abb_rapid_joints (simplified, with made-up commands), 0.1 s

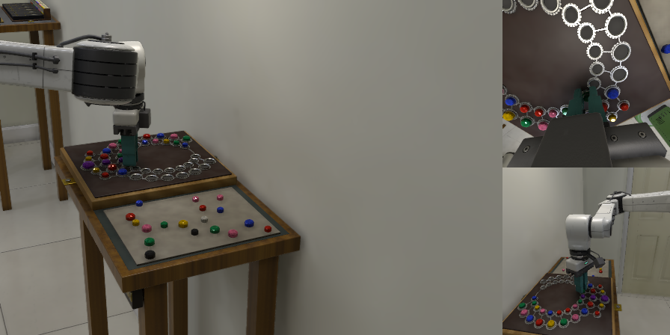R joints 56 90 -103 127 82 -79 113, 765 -10 44, 0 0 -100, -66 -75 0, 13. Torso joints 495. Base. Camera 108 -1163 600, 61 69 -40, 76 -65 4
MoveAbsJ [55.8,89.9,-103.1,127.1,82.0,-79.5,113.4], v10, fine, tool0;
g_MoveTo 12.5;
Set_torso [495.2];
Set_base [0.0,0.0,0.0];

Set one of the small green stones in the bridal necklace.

g_MoveTo 27.5;
Set_base [-0.1,-0.1,0.0];
